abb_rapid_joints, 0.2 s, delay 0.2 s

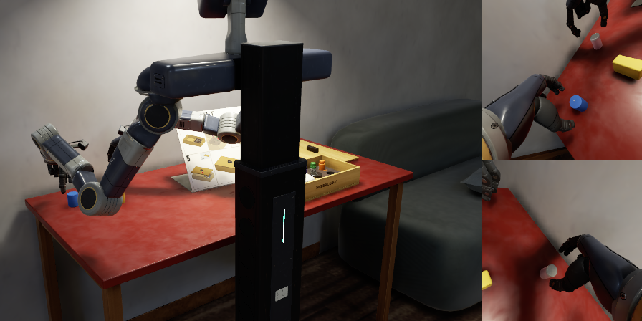R joints -5 59 -57 57 27 -60 31, 627 93 847, 6 2 -100, 92 39 6, 64, tips 15 7 124, 23 86 126, 6 87 125, -10 40 66, -21 40 59. L joints 52 39 -38 80 49 -79 -38, 555 329 843, 5 -3 -100, -87 48 -6, 70, tips 15 -5 124, 24 -89 126, 6 -89 125, -10 -41 66, -22 -39 60. Torso joints 544. Base. Camera -1055 832 1452, 75 -58 -31, -61 -79 0
T_ROB_R: MoveAbsJ [-4.5,59.2,-57.2,57.0,26.8,-60.4,30.9], vmax, fine, tool0;
T_ROB_R: g_MoveTo 64.1;
T_ROB_R: Set_thumb [15.1,7.3,124.4];
T_ROB_R: Set_index [23.3,86.3,125.7];
T_ROB_R: Set_middle [6.2,86.6,125.3];
T_ROB_R: Set_ring [-10.2,40.3,65.8];
T_ROB_R: Set_little [-21.3,39.5,59.0];
T_ROB_L: MoveAbsJ [51.7,38.8,-37.9,80.3,49.4,-78.9,-38.0], vmax, fine, tool0;
T_ROB_L: g_MoveTo 69.6;
T_ROB_L: Set_thumb [14.7,-4.6,124.4];
T_ROB_L: Set_index [23.6,-89.2,125.5];
T_ROB_L: Set_middle [6.1,-89.2,125.0];
T_ROB_L: Set_ring [-10.1,-40.7,66.2];
T_ROB_L: Set_little [-21.6,-38.7,59.8];
Set_torso [543.9];
Set_base [0.0,0.0,0.0];

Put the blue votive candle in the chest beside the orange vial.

T_ROB_R: MoveAbsJ [-4.4,59.2,-57.2,56.8,27.0,-60.2,30.6], vmax, fine, tool0;
T_ROB_R: g_MoveTo 64.0;
T_ROB_R: Set_thumb [15.1,7.0,124.4];
T_ROB_R: Set_index [23.3,86.4,125.7];
T_ROB_R: Set_middle [6.2,86.4,125.3];
T_ROB_R: Set_ring [-10.3,40.2,65.8];
T_ROB_R: Set_little [-21.7,39.5,58.4];
T_ROB_L: MoveAbsJ [51.5,38.9,-37.9,80.4,49.3,-79.0,-37.7], vmax, fine, tool0;
T_ROB_L: g_MoveTo 69.9;
T_ROB_L: Set_thumb [14.7,-4.3,124.4];
T_ROB_L: Set_index [23.6,-89.0,125.5];
T_ROB_L: Set_middle [6.1,-88.6,125.1];
T_ROB_L: Set_ring [-10.2,-40.6,65.8];
T_ROB_L: Set_little [-21.0,-38.7,59.3];
